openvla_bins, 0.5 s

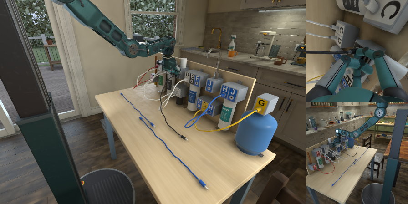R 165 -198 1066, 53 49 70, 74 -67 -10, 14, tips 0 29 107, 5 3 148, -9 5 150. Base. Camera 579, 0 -89 -46

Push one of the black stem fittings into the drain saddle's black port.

119 129 124 128 128 128 23 128 128 128 128 128 128 128 128 128 128 128 128
